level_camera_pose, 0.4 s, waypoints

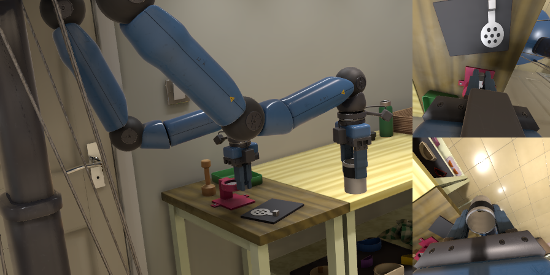R 333 404 1309, 0 100 0, 23 0 -97, 54. L 62 483 1528, 0 100 0, -84 0 -54, 14. Base. Camera 553, -2 21 98, 99 10 0
R583601577500600500523500403054 L516621632500600500416500446014 B500500500

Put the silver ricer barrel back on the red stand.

R583601577500600500524500403044 L516621632500600500416500446036
